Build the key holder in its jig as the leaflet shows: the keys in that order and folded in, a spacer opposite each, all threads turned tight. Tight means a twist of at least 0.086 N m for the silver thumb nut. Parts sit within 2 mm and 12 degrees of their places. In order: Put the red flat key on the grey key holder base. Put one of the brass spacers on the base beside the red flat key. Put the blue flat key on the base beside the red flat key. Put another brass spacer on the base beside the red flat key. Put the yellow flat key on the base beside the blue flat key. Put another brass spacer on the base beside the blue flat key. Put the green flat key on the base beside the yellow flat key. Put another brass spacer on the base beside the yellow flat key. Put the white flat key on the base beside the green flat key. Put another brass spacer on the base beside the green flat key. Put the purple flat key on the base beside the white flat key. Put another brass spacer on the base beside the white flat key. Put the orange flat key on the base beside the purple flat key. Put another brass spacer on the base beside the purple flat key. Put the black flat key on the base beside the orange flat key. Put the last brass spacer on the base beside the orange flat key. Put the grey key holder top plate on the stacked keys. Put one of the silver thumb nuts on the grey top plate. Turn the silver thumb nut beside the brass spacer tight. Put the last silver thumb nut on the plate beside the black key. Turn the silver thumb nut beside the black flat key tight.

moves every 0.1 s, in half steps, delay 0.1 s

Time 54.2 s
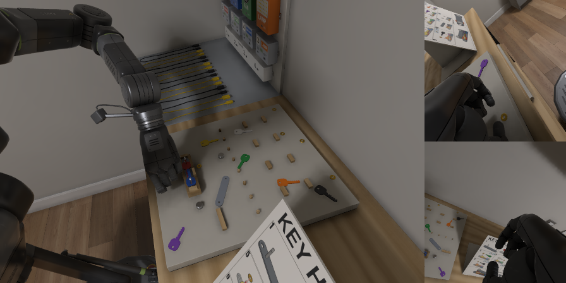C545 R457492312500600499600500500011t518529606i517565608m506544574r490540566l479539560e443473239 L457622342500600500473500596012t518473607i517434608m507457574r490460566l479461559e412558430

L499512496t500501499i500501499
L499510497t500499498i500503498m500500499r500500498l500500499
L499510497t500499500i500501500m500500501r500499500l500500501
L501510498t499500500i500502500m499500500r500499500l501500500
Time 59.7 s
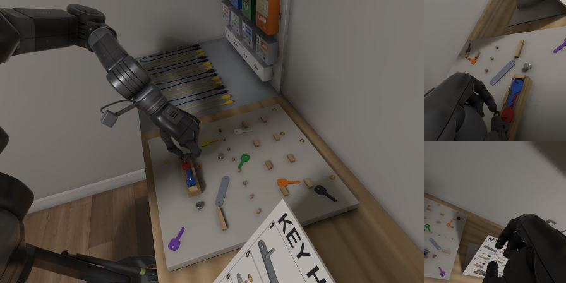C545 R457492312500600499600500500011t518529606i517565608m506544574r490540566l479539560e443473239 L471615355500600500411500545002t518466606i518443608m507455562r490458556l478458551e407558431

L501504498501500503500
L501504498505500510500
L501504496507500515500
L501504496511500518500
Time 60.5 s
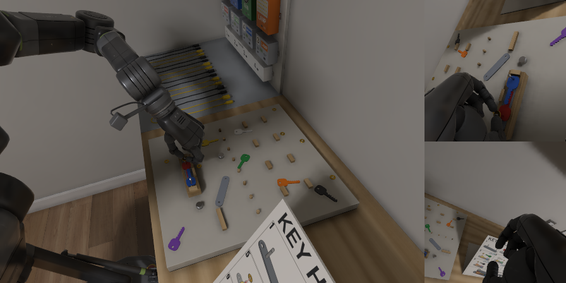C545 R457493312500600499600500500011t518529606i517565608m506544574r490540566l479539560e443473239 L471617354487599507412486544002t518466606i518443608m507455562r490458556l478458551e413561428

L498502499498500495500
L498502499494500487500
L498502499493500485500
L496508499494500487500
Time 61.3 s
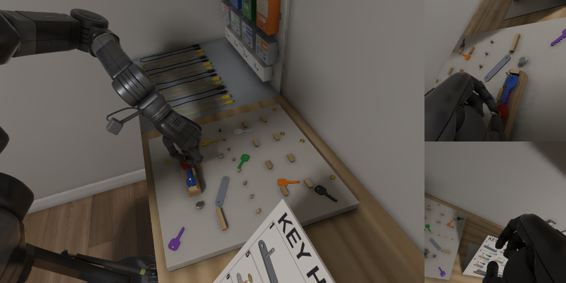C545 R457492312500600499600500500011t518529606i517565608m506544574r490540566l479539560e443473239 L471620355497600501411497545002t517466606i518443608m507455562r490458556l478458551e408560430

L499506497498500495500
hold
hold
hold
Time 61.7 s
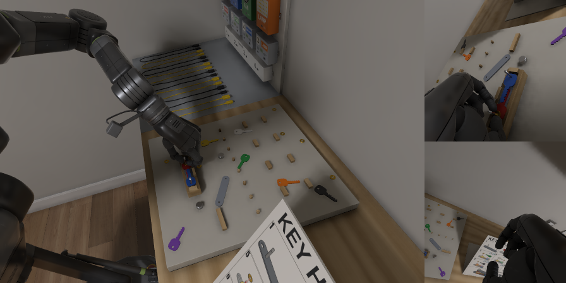C545 R457492313500600499600500500011t518529606i517565608m506544574r490540566l479539560e443473239 L471621355500600500411500545002t517466606i518443608m507455562r490458556l478458551e406561430

Lt500495498r500499500
Lt500497499i500503498
Lt500501500i500499500r500501500
Lr500501500
Lt500502500i500498500
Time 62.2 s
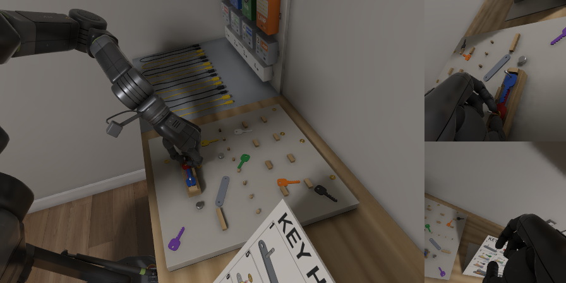C545 R457492312500600499600500500011t518529606i517565608m506544574r490540566l479539560e443473239 L471621354500600500411500545002t517466606i518443608m507455562r490457556l478458551e406561430

Lt500504500i499495500m500501503r500501502l500501501
Lt500502500m500501506r500503503l501502505
Lm499500507r500501506l500501504
Lm499500506l501502504
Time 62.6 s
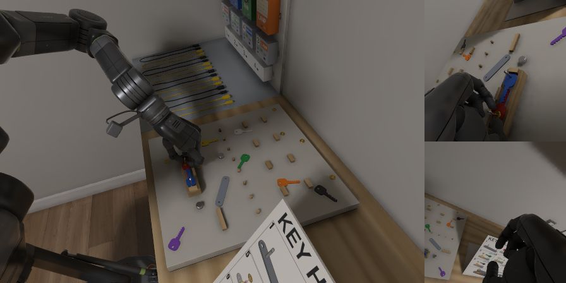C545 R457492312500600499600500500011t518529606i517565608m506544574r490540566l479539560e443473239 L471621354500600500411500545007t517469606i518438608m507456568r490461560l478460554e406561430

L500486500m500500505r500500503l500501504
L500466500m500500502r500500502l501501504
L502444501500502500500m500500502r500500502l500500502
L503434503502506501500m500500502r500500502l500500502
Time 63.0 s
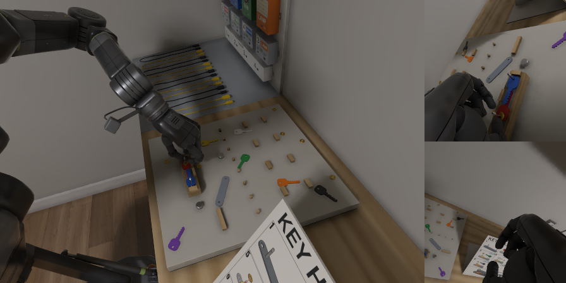C545 R457492313500600499600500500011t518529606i517565608m506544574r490540566l479539560e443473239 L471618355500600500411500545007t517469606i518437608m506456572r490460563l479461558e406559431

L509446518502522501500r500500502l500500501
L516470539501542503500e486442521
L525494557499558502500m500500501e485444518
L529514563498562499500
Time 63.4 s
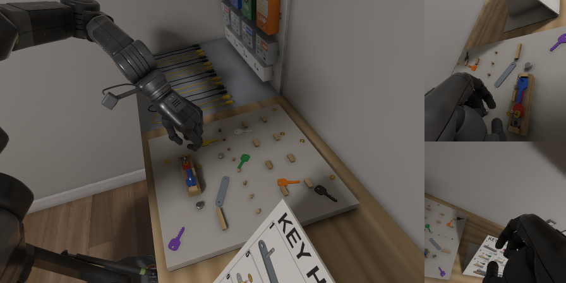C545 R457492312500600500600500500011t518529606i517565608m506544574r490540566l479539560e443473239 L473609360499600501421499561007t517469606i518437608m506456574r490460565l478461559e406552433

L530532561498562499500
L528540559500562500500
L525542549500556500500
L520544539498548499500
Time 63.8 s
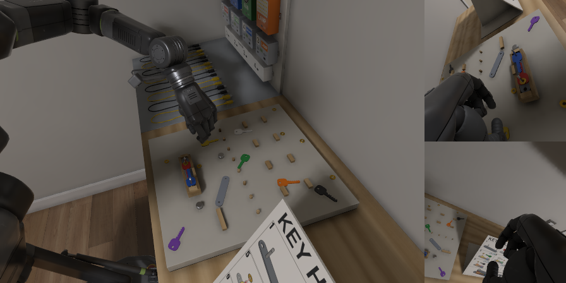C545 R457493313500600499600500500011t518529606i517565608m506544574r490540566l479539560e443472239 L480616373499600501455499589007t517469606i518437608m506456574r490460565l478461559e407550433

L510536525498532499500
hold
L499502502
hold
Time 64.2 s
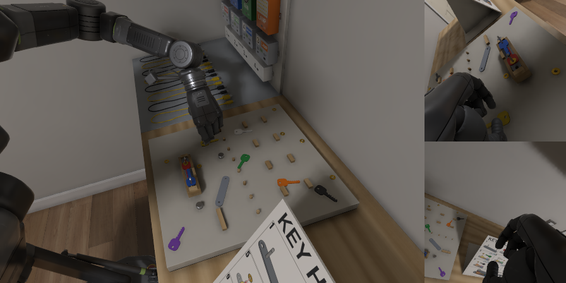C545 R457493313500600499600500500011t518529606i517565608m506544574r490540566l479539560e443473239 L482621376500600499468500595007t517469606i518437608m506456574r490460565l478461559e410553432

hold
L499498497
Lt500501500i500499500
L499502497t500505501i499495500
L499506497
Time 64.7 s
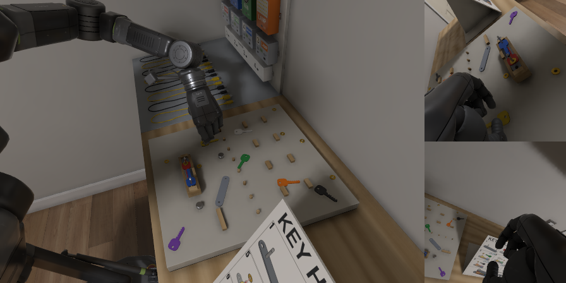C545 R457493312500600499600500500011t518529606i517565608m506544574r490540566l479539560e443472239 L481621377500600500468500595009t517470606i518436608m506456574r490460565l478461559e410553432

L499510497t500504500
L499512497
L499512497
L501510498
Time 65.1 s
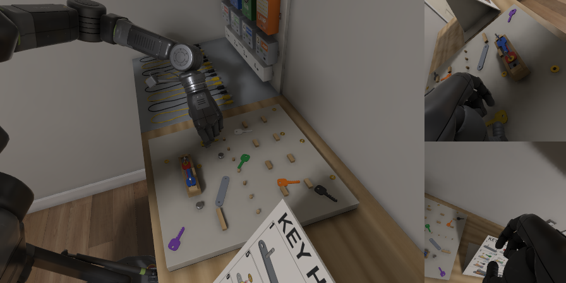C545 R457492312500600499600500500011t518529606i517565608m506544574r490540566l479539560e443472239 L481624376500600500468500595015t517474606i517433608m506456574r490460565l478461559e410554432

L501510498
L499510497
L499512497
L498510499
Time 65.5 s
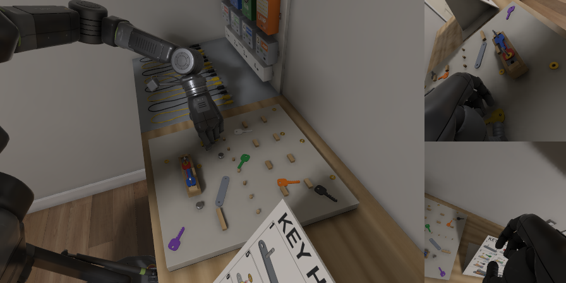C545 R457493312500600499600500500011t518529606i517565608m506544574r490540566l479539560e443472239 L482626376500600500468500595015t517474606i517432608m506456574r490460565l478461559e410555431

L498508499
L498506499
hold
L499498497
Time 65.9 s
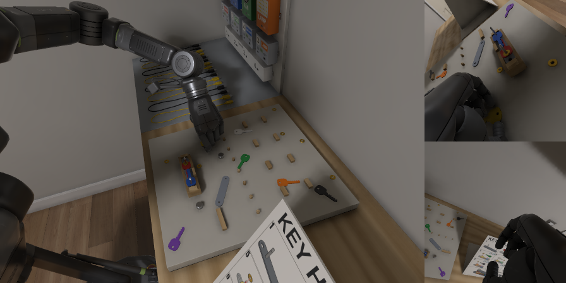C545 R457492312500600499600500500011t518529606i517565608m506544574r490540566l479539560e443472239 L482628376500600500468500595015t517474606i517433607m506456574r490460565l478461559e410556431

hold
hold
Li500499500
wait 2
Lt500499500
Lt500495500i500504501
hold
Lt500496500i500505500
L500498500502502501500i501505500
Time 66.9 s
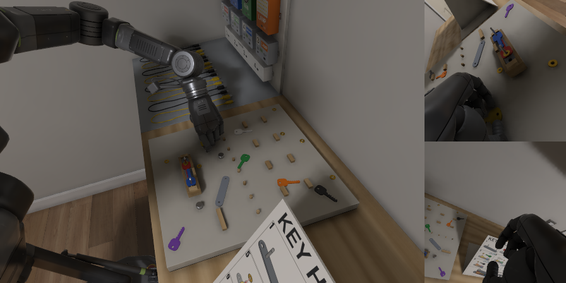C545 R457492312500600499600500500011t518529606i517565608m506544574r490540566l479539560e443472239 L482628376500600500468500595009t517470606i517435608m506456574r490460565l478461559e410556431

Lt500499500i501505500
Lt500502499i500501499
L498500499t500499498i500503498m500500498r500499499l501500499
L499502497t501495497i501504497m500500497r500500497l501500497
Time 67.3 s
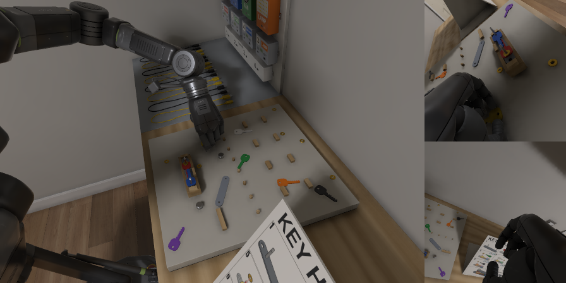C545 R457493312500600499600500500011t518529606i517565608m506544574r490540566l479539560e443472239 L482628377500600500468499595009t517471606i518438608m506456574r490460565l478461559e411556431

Lm500500497
Lt501494498i501506498m500500497r500500497l501500497
Lm500500497r500500497l501500498
Lm500500497l500500498
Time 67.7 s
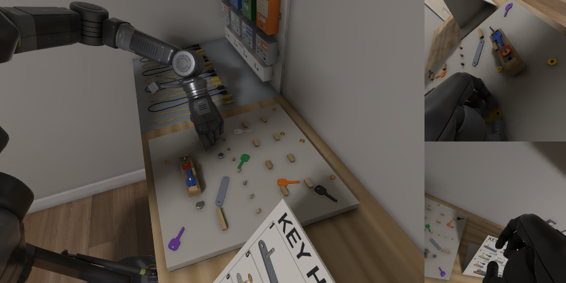C545 R457492313500600499600500500011t518529606i517565608m506544574r490540566l479539560e443472239 L482628377500600500468500595008t518470606i518437608m506456571r490460562l479461556e411556431

Lm500500497r500500497l500500498
hold
Lm500500497r500499497l500499498
hold
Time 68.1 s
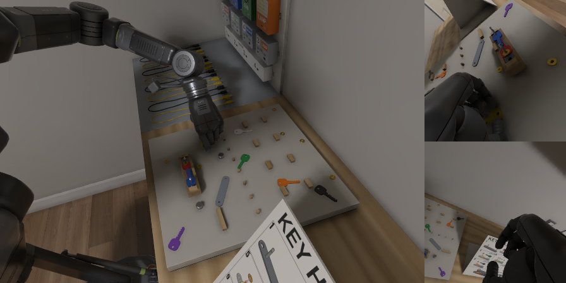C545 R457492312500600499600500500011t518529606i517565608m506544574r490540566l479539560e443472239 L482628377500600500468499595008t518470607i518437608m506456567r491460559l479461554e411556431

Lm500500497l500499498
L499494497
L499478496500504500500m500499498r499499499l500499499
L497456490500514500500
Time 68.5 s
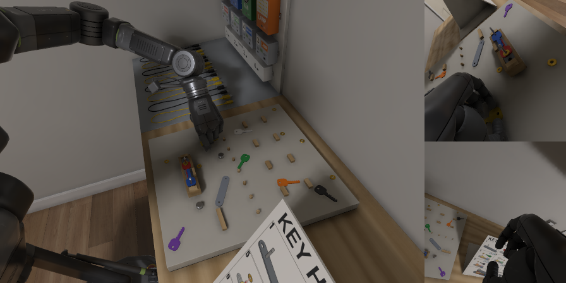C545 R457493312500600499600500500011t518529606i517565608m506544574r490540566l479539560e443473239 L482627377499600500469499595008t518470607i518437608m506456563r490459557l479459552e411556431

L491432478500538500500
L485422463500564500500i501507497r500498499l500499499
L479442446500592500500
L475472436500612500500
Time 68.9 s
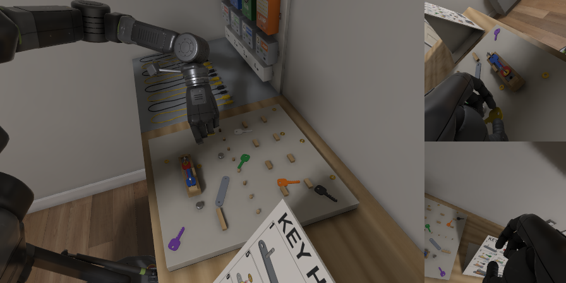C545 R457492313500600499600500500011t518529606i517565608m506544574r490540566l479539560e443472239 L480615372500600501498499600009t518470607i518438608m506455563r490458556l478458551e414554430

L472490429499622502500e596530436
L474496429499622502500e597522428
L472498433501618503500e590516423
L475498438502610501500
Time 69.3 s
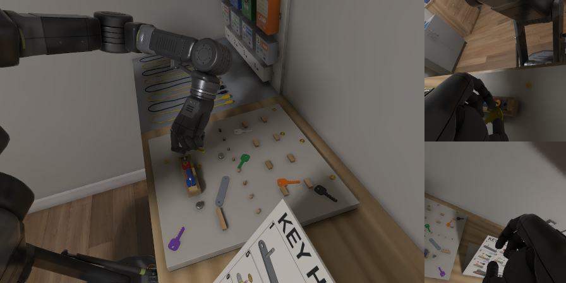C545 R457493312500600499600500500011t518529606i517565608m506544574r490540566l479539560e443473239 L475613359500600500569500572009t518470607i518438608m506455563r490457556l478458550e430559419

L480498453502582501500
L487498470500552500500e538496464
L493498485499524502500
hold
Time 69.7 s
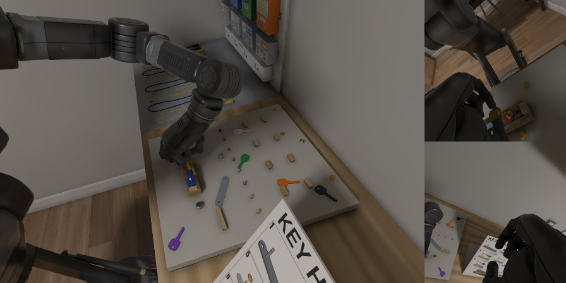C545 R457493312500600500600500500011t518529606i517565608m506544574r490540566l479539560e443472239 L472613351500600500596500529009t518470607i518438608m506455563r490457556l478458550e442561408

hold
Lt499494497
hold
L496498501501502498500
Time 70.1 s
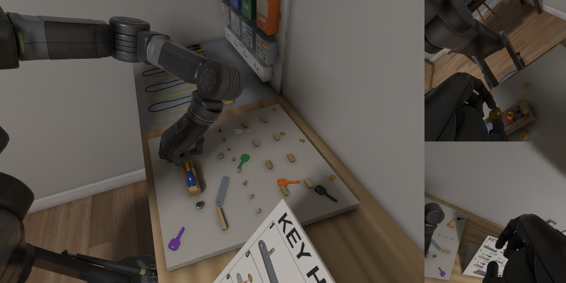C545 R457493313500600499600500500011t518529606i517565608m506544574r490540566l479539560e443472239 L471613351499600500596500528009t518470607i518438608m506455563r490457556l478458550e443560407

L494502504501506498500e501492504
L495504509500510500500e503488503
L496506505e504488501
L497506501e504490501
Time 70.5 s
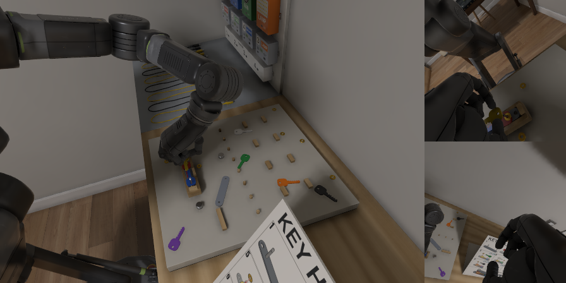C545 R457493313500600499600500500011t518529606i517565608m506544574r490540566l479539560e443472239 L471614352500600500597500524008t518470607i518437608m506455563r490457556l478458550e443559408

L499506497
L499504497
hold
L498500499499500497500
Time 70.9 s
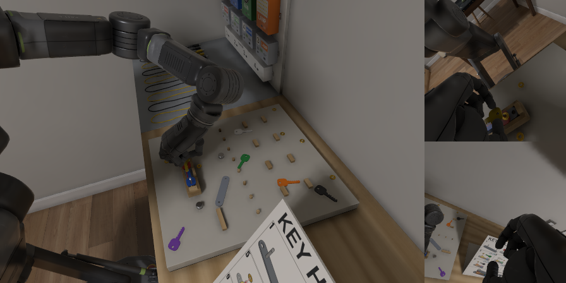C545 R457493312500600499600500500011t518529606i517565608m506544574r490540566l479539560e443473239 L471616352500600500597500523008t518470607i518437608m506455563r490457556l478458550e444558408

L498500499491500497500
L498502499483500494500
L497502501479500495500
L497502501479500495500
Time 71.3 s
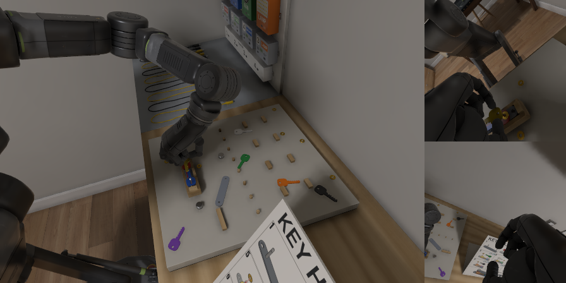C545 R457493312500600499600500500011t518529606i517565608m506544574r490540566l479539560e443472239 L471616352502600493597500523008t518470607i518437608m506455563r490457556l478458550e442559409

L498500499
L497502497494500498500
hold
L499502497502500501500
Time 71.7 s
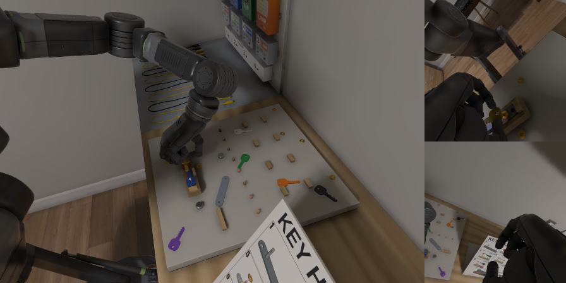C545 R457493313500600499600500500011t518529606i517565608m506544574r490540566l479539560e443473239 L471617352504599485597500523008t518470607i518437608m506455563r490457556l478458550e439559412

L499502497510500501500
L499504496518500504500
L499506496518500504500
L499508497513500505500
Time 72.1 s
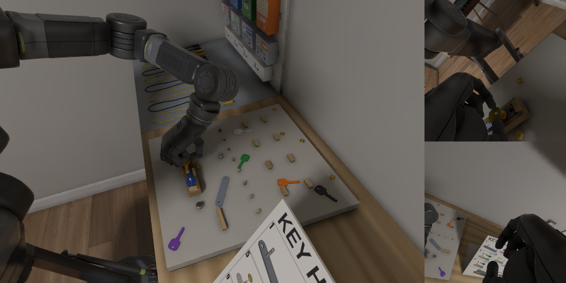C545 R457493312500600499600500500011t518529606i517565608m506544574r490540566l479539560e443473239 L471618352502600493597500523008t518470607i518437608m506455563r490457556l478458550e441560409

L499510497509500503500
L499510497510500501500
L497510497508500501500
hold
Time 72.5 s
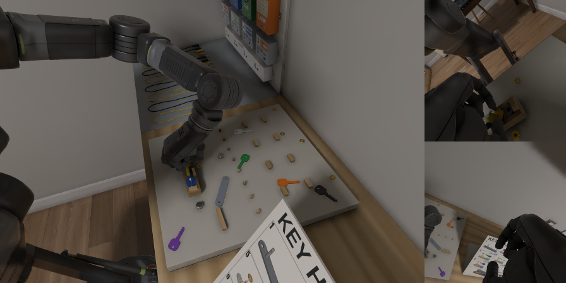C545 R457493313500600499600500500011t518529606i517565608m506544574r490540566l479539560e443473240 L471621352500600500597500523008t518470607i518437608m506455563r490457556l478458550e443560407

hold
L499498497
hold
L498498499
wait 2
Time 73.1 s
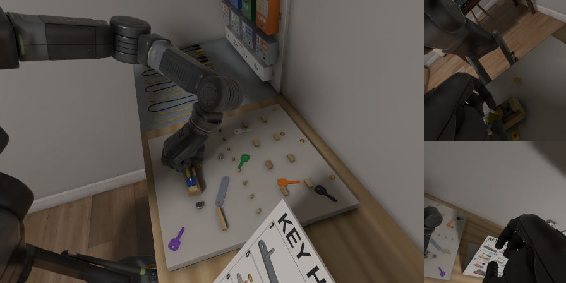C545 R457493313500600499600500500011t518529606i517565608m506544574r490540566l479539560e443472240 L471621353500600500597500523009t518470607i518437608m506455563r490457556l478458550e443561407

L499498497
hold
hold
L498498499500496500500
L498498499500492500500
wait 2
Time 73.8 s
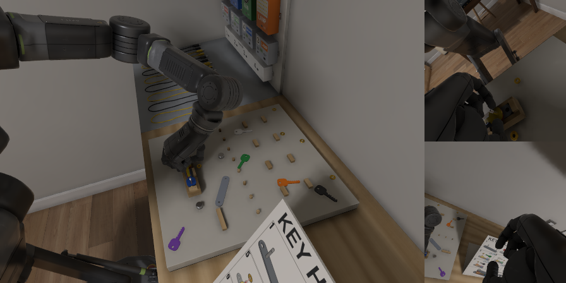C545 R457493312500600499600500500011t518529606i517565608m506544574r490540566l479539560e443473239 L471621353500600500596500526009t518470607i518437608m506455563r490457556l478458550e443561407

hold
Lt499495498i501506497
Lt500498499i501503499
Lt500501500i500499500
hold
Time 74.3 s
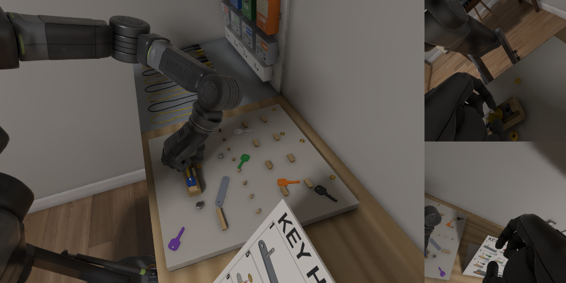C545 R457493312500600499600500500011t518529606i517565608m506544574r490540566l479539560e443473239 L471621353500600500596500527009t517470607i518437608m506455563r490457556l478458550e442561407

Lt500502500i499498500
Lt500505500i499494500m500501503r500502502l500501502
Lt500503500m500501506r500501504l500501503
Li500497500r500503504l501502506
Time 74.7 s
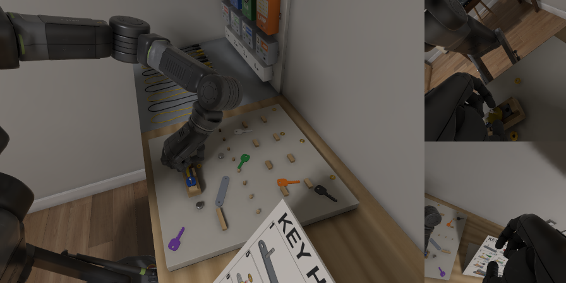C545 R457493313500600499600500500011t518529606i517565608m506544574r490540566l479539560e443473239 L471621353500600500596500527012t517472607i517435608m506455563r490457556l478458551e442561407

L499496497m500500506r500501506l501501503
L499482497i500500499m500500506r500501503
L498462499r500500502l500500502
L496446501500498500500r500500502
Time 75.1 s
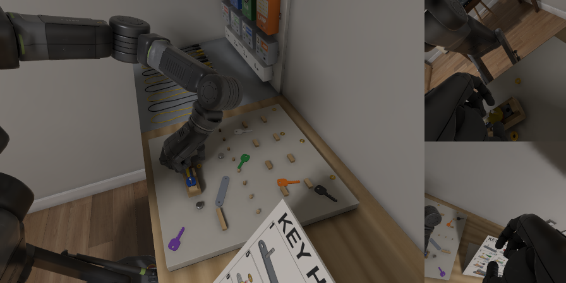C545 R457493312500600499600500500011t518529606i517565608m506544574r490540566l479539560e443473239 L471619353500600500596500527015t517474607i517432608m506456572r490460562l478460555e443560408

L490440505m500500501
L466470520500490500500r500500502l500500502
L434520537500480500500r500500502
L421554545500474500500
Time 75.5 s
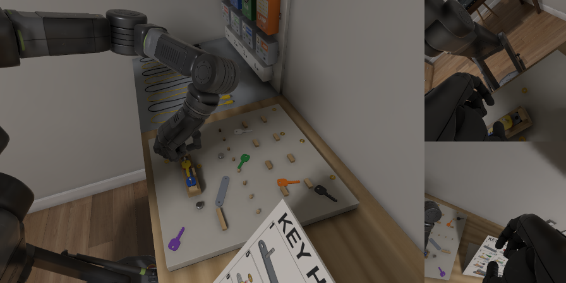C545 R457493312500600500600500500011t518529606i517565608m506544574r490540566l479539560e443472239 L469611354500600500596500529015t517474607i517432607m506456574r490460564l478460558e441557411

L432558538500478500500
L458538524500486500500l501501501
L480518508
hold
